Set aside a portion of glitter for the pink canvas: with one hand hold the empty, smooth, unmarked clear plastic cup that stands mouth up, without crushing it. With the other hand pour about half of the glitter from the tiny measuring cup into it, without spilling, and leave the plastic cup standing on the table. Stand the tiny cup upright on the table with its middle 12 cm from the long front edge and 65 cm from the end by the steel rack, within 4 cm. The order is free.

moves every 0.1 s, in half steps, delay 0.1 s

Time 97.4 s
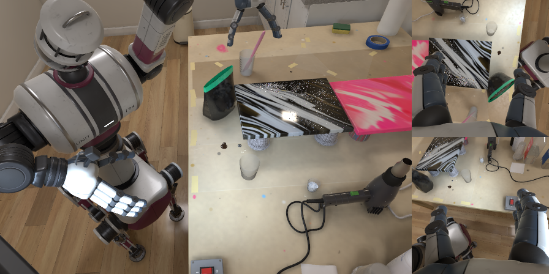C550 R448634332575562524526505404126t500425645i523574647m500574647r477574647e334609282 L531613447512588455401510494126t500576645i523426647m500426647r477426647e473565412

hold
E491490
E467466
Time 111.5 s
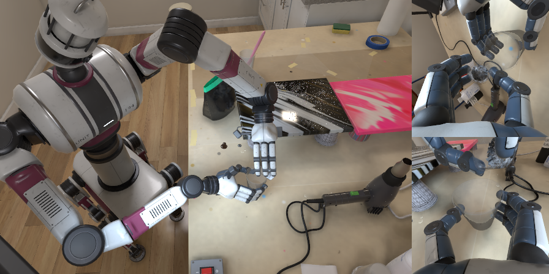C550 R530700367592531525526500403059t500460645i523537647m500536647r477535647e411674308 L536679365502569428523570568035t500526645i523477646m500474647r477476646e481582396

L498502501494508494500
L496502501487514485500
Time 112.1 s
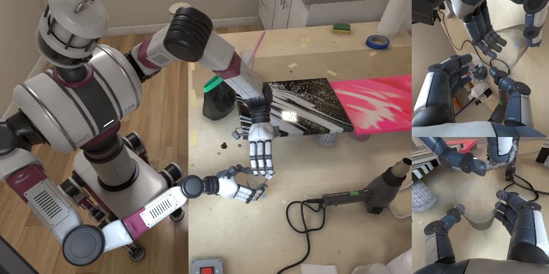C550 R530700367592531525526500403059t500460645i523537647m500536647r477535647e411674308 L535679365506559420537574557035t500526645i523477646m500474647r477476646e485582398

L496500506477500476500
L496500506481500481500
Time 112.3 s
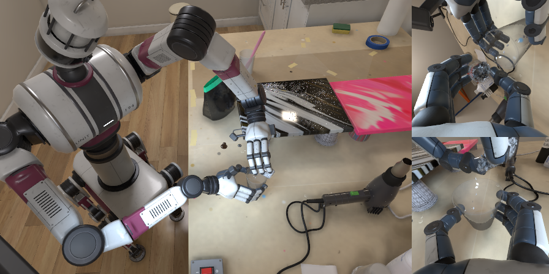C550 R530700367592531525526500403059t500460645i523537647m500536647r477535647e411674308 L535679366512549414546574549035t500526645i523477646m500474647r477476646e488584400

L495502504485500486500
L497500503487500487500
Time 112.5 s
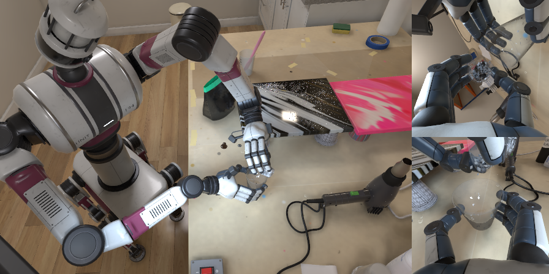C550 R530700367592531525526500403059t500460645i523537647m500536647r477535647e411674308 L534679367515543411550574544035t500526645i523477646m500474647r477476646e490585401

L499500503491500491500
L499500503493500492500
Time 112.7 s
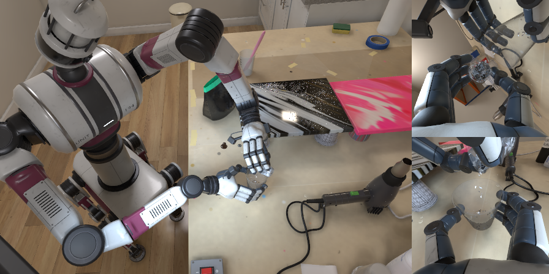C550 R530700367592531525526500403059t500460645i523537647m500536647r477535647e411674308 L534679367517539410553574542035t500526645i523477646m500474647r477476646e491586402

hold
hold
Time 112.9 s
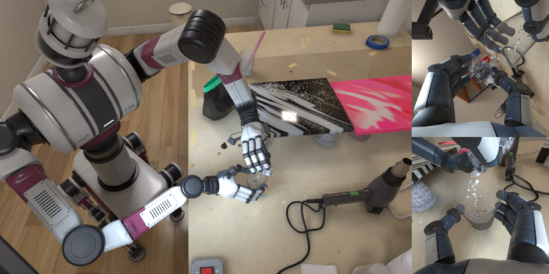C550 R530700367592531525526500403059t500460645i523537647m500536647r477535647e411674308 L534679367518536409555573540035t500526645i523477646m500474647r477476646e492587402

L499500498
hold
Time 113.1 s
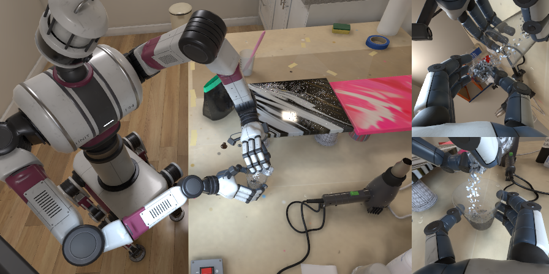C550 R530700367592531525526500403059t500460645i523537647m500536647r477535647e411674308 L534679367518536408556573540035t500526645i523477646m500474647r477476646e492587402

hold
hold
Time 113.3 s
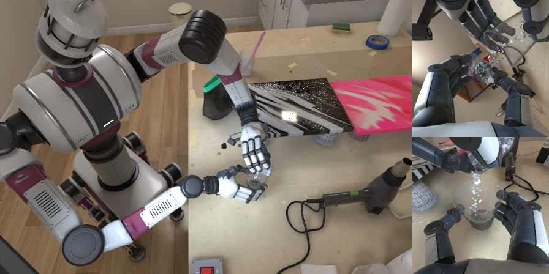C550 R530700367592531525526500403059t500460645i523537647m500536647r477535647e411674308 L534679367518536408556573540035t500526645i523477646m500474647r477476646e492587402

hold
hold
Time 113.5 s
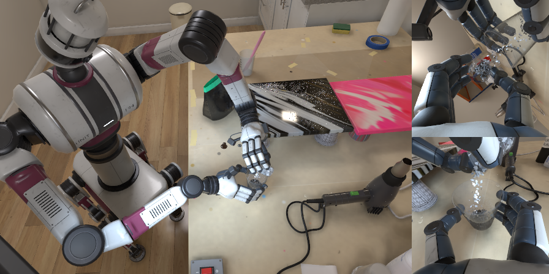C550 R530700367592531525526500403059t500460645i523537647m500536647r477535647e411674308 L534679367518536408556573540035t500526645i523477646m500474647r477476646e492587402

hold
hold
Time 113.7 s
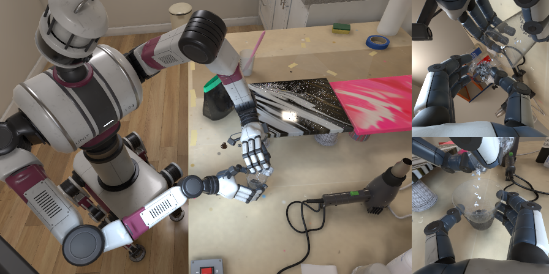C550 R530700367592531525526500403059t500460645i523537647m500536647r477535647e411674308 L534679367518536408556573540035t500526645i523477646m500474647r477476646e492587402

hold
hold
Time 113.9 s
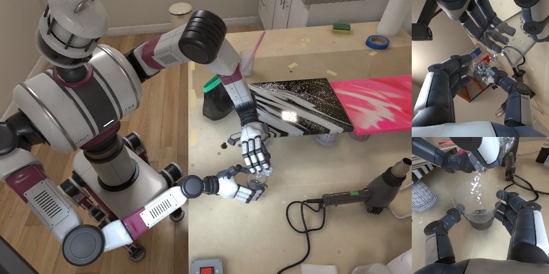C550 R530700367592531525526500403059t500460645i523537647m500536647r477535647e411674308 L534679367518536408556573540035t500526645i523477646m500474647r477476646e492587402

hold
hold
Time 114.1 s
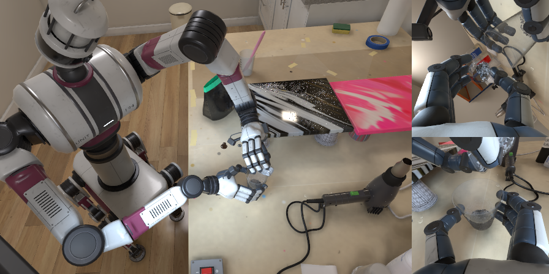C550 R530700367592531525526500403059t500460645i523537647m500536647r477535647e411674308 L534679367518536408556573540035t500526645i523477646m500474647r477476646e492587402

hold
hold
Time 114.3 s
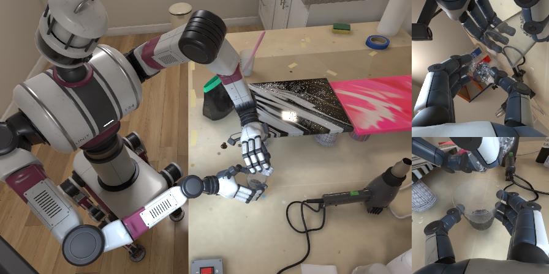C550 R530700367592531525526500403059t500460645i523537647m500536647r477535647e411674308 L534679367518536408556573540035t500526645i523477646m500474647r477476646e492587402

hold
hold
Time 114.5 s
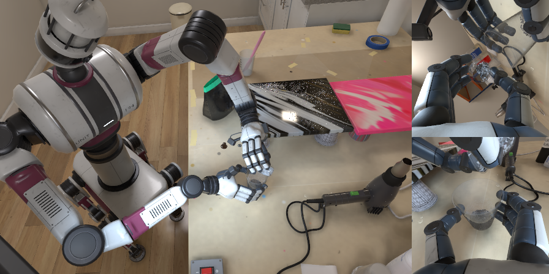C550 R530700367592531525526500403059t500460645i523537647m500536647r477535647e411674308 L534679367518536408556573540035t500526645i523477646m500474647r477476646e492587402

hold
L502500499504500505500
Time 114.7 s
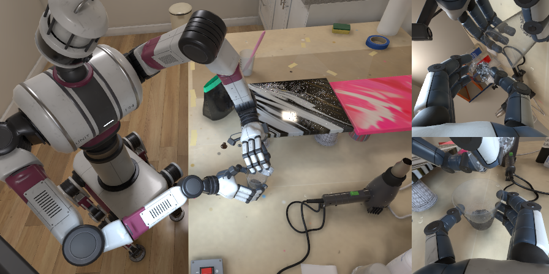C550 R530700367592531525526500403059t500460645i523537647m500536647r477535647e411674308 L534679367518536408556573540035t500526645i523477646m500474647r477476646e492587402

L504500499510500511500
L505500496519500519500
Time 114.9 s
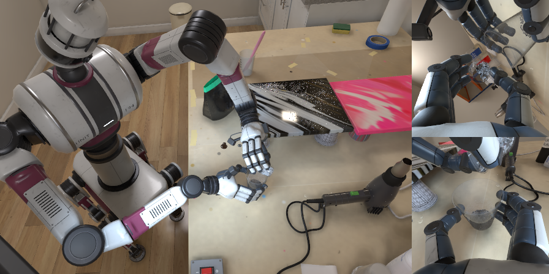C550 R530700367592531525526500403059t500460645i523537647m500536647r477535647e411674308 L534679367517538409554574541035t500526645i523477646m500474647r477476646e491586402

L504500494525500525500
L506500494526500527500
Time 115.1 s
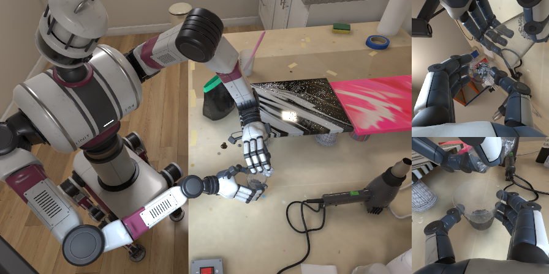C550 R530700367592531525526500403059t500460645i523537647m500536647r477535647e411674308 L534679366514546412548574546035t500526644i523477646m500474647r477476646e488583401

L506500494526498527500
L507500496527496529500
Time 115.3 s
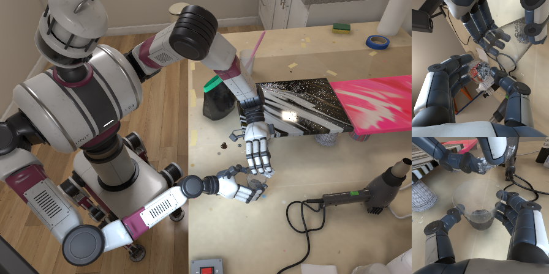C550 R530700367592531525526500403059t500460645i523537647m500536647r477535647e411674308 L535679366509555417541574553035t500526644i523477646m500474647r477476646e486582400

L507498496525492530500
L508498497521484527500
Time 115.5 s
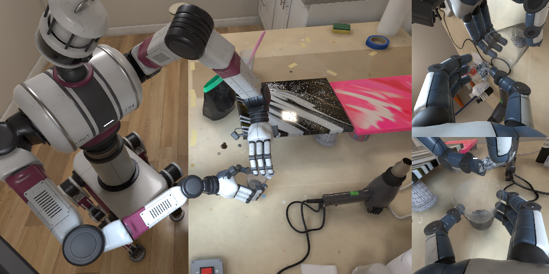C550 R530700367592531525526500403059t500460645i523537647m500536647r477535647e411674308 L536679366504563423532573561035t500526644i523477646m500474647r477476646e483581398

L506500500521480525500
L506498500519478525500
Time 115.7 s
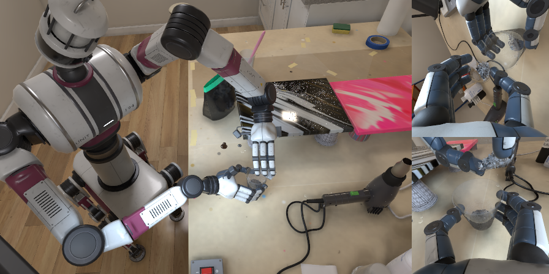C550 R530700367592531525526500403059t500460645i523537647m500536647r477535647e411674308 L536679365502568427524571566035t500526644i523477646m500474647r477476646e482581398

L506496500517476526500
L505496496515476527500
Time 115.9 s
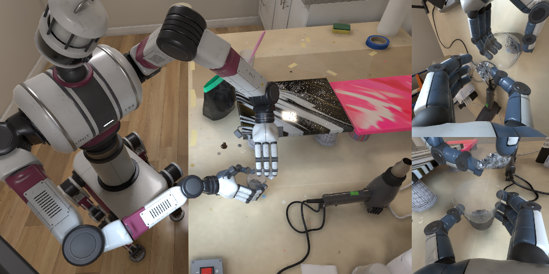C550 R530700367592531525526500403059t500460645i523537647m500536647r477535647e411674308 L537679366501574433509567574035t500526644i523477646m500474647r477476646e479581396

L500498494513478527500
L493500485510480530500
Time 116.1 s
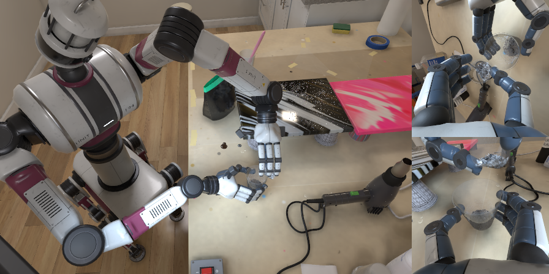C550 R530700367592531525526500403059t500460645i523537647m500536647r477535647e411674308 L537679365499578437496563578035t500526644i523477646m500474647r477476646e478581394

R501500502 L486500477504482532500
R492500509 L484500472503484535500
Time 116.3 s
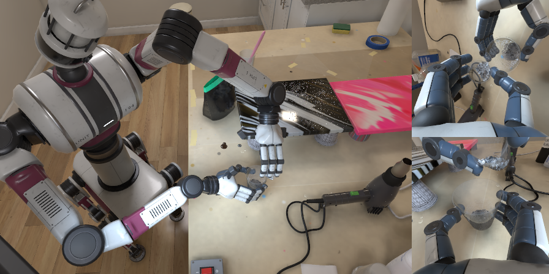C550 R530700367592531525526500403059t500460645i523537647m500536647r477535647e411674308 L536679364495579439484559579035t500526644i523477646m500474647r477476646e478582394

R483502518 L484500472501484535500
R472504530 L482500472501482534500
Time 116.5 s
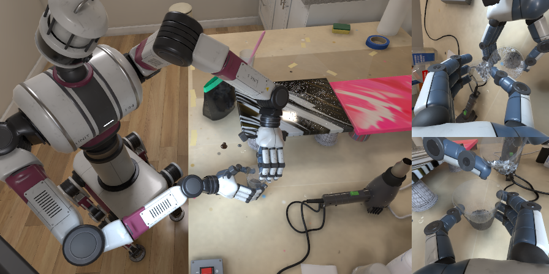C550 R529700368592531525526500403059t500460645i523537647m500536647r477535647e410675308 L534679361488579440472556578035t500526644i523477646m500474647r477476646e479584393

R465504541 L480500473501482534500
R463504546 L480502473501482535500
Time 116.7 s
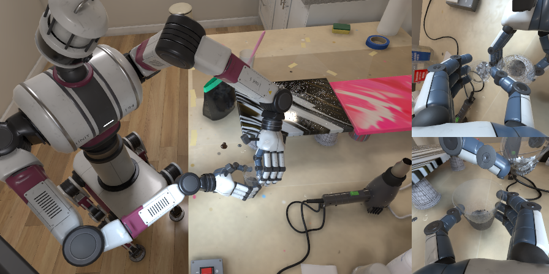C550 R526701371592531525526500403059t500460645i523537647m500536647r477535647e410676309 L533679358484578439463552577035t500526644i523477646m500474647r477476646e480584393

R463506546e489534512 L479508473503484535500
R463506546 L473514475503484535500
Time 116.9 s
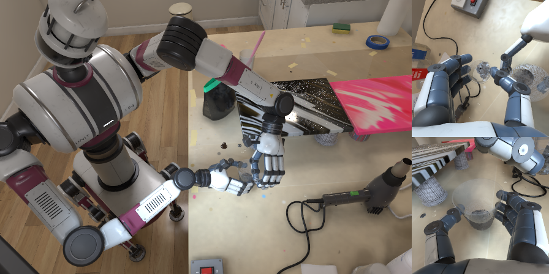C550 R522701377592531525526500403059t500460645i523537647m500536647r477535647e408681311 L530679355477575438449545573035t500526644i523477646m500474647r477476646e481586392

R460504545 L466520475504482532500
R460502545 L460528480506482532500
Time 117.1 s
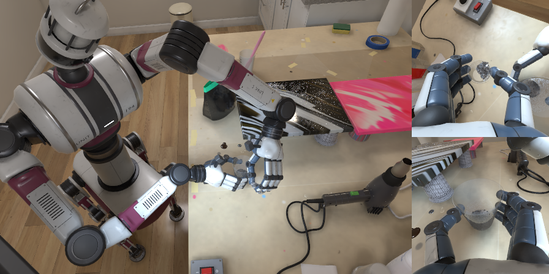C550 R517702381592531525526500403059t500460645i523537647m500536647r477535647e407684312 L527681352472573438439536571035t500526644i523477646m500474647r477476646e482588391

R461504547 L448540484507484534500e516512503
R463506546 L439556487511484532500e515516499
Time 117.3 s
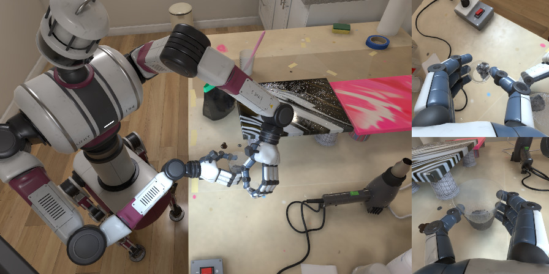C550 R513702386592531525526500403059t500460645i523537647m500536647r477535647e406686314 L522684350467571438431527567035t500526644i523477646m500474647r477476646e483590391

R464506544 L430568492512486530500e504522488
R466508537 L426574493513488525500e515526493
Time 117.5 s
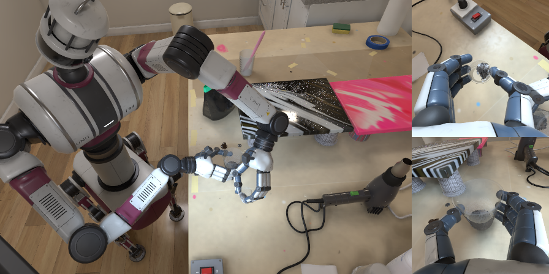C550 R509703391592531525526500403059t500460645i523537647m500536647r477535647e405689316 L515691349462569439425516564035t500526644i523477646m500474647r477476646e484592390

R472512530500498500500 L433572495512490523500e520530496
R486514521 L457560497509494516500e517530494
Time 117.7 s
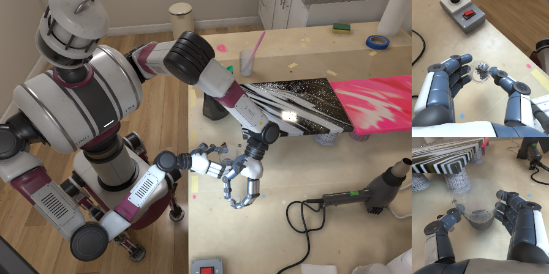C550 R506703394592531525526500403059t500460645i523537647m500536647r477535647e405690317 L509697348460569440422509562035t500526644i523477646m500474647r477476646e485593390

R494516508 L478548499e511532490
R500514500 L494534500e511526494
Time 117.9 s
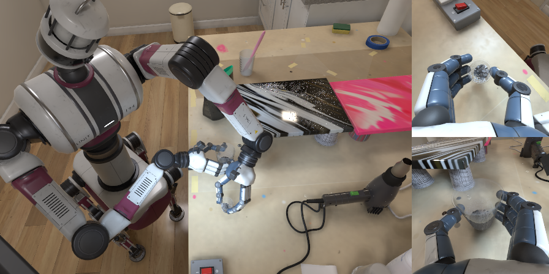C550 R504705396592531525527500404059t500460645i523537647m500536647r477535647e404692318 L503704348456568441420501560035t500526644i523477646m500474647r477476646e487598389

R500510500 L500524500500500500500
R500504500 L501512502
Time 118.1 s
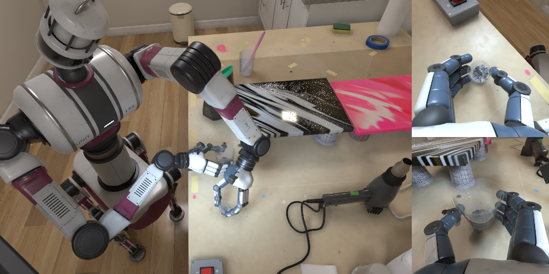C550 R505706396592531525527500404059t500460645i523537647m500536647r477535647e403692319 L503708348456568441420500560035t500526644i523477646m500474647r477476646e488600388

hold
hold
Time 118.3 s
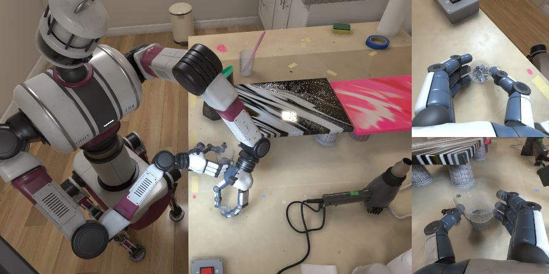C550 R504707397592531525527500404058t500460645i523537647m500536647r477535647e403692319 L503708348456568441420500560035t500526644i523477646m500474647r477476646e488601388

hold
R500500500
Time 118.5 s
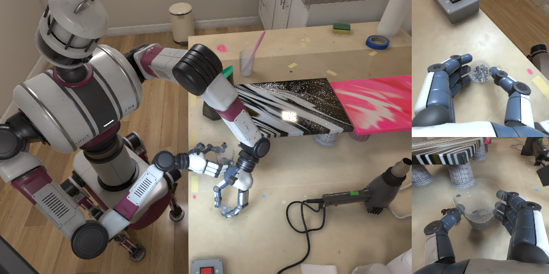C550 R505707396592531525527500404058t500460645i523537647m500536647r477534647e403692318 L503708348456568441420500560035t500526644i523477646m500474647r477476646e488601388

hold
Rt500502500i500498500r500499500 Lm500502500
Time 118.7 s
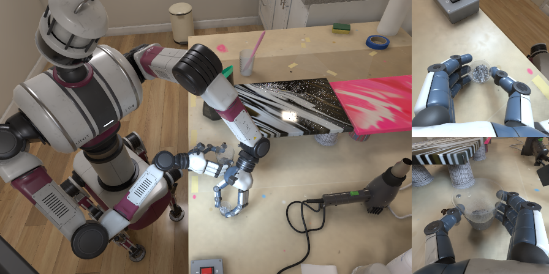C550 R504707396592531525527500404059t500460645i523538647m500536647r477534647e403692318 L503709348456568441420500560036t500526645i523476646m500473647r477476646e488600388

Rt500501500i500499500m500499500r500499500 Lt500499500m500501500
Rt500499500i500501500m500501500r500501500 Lt500501500i500499500m500499500r500499500
Rt500497500i500503500m500503500r500503500 Lt500503500i500497500m500497500r500497500
Rt500496500i500504500m500505500r500505500 Lt500504500i500495500m500496500r500495500
Rt500493500i500506500m500508500r500509500 Lt500507500i500492500m500494500r500491500
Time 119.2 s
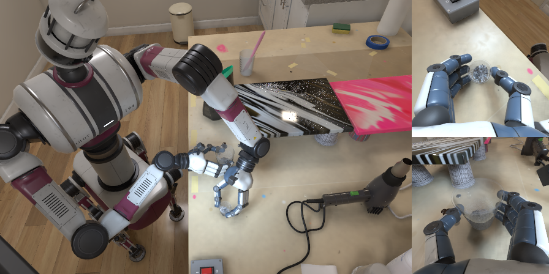C550 R504707396592531525527500404062t500458645i523539647m500538647r477536647e403692318 L503709348456568441420500560038t500528645i523475646m500471647r477476646e488601388

Rt500486500i500514500m500515500r500516500 Lt500515500i500485500m500487500r500481500
Rt500485500i500516500m500516500r500518500 Lt500515500i500485500m500488500r500478500
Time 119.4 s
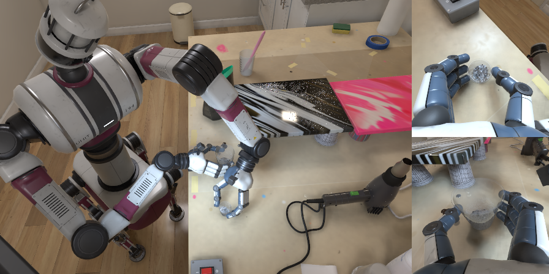C550 R504707396592531525527500404070t500455645i523543647m500542647r477541647e403692318 L503709348456568441420500560045t500531645i523470646m500468647r477471646e488600388

Lr500480499
Ri500506499 Lt500506500r500486499
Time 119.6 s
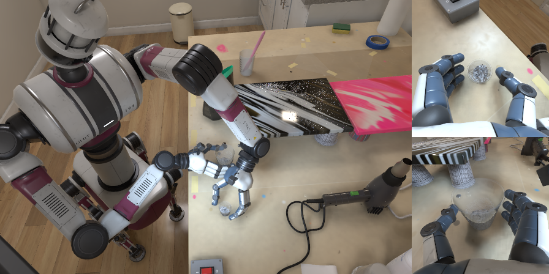C550 R504707396592531525527500404090t500446646i523554647m500553647r477553647e403692318 L503709348456568441420500560063t500541645i523460647m500460647r477457646e488600388

Lr500494500
Lr500504501
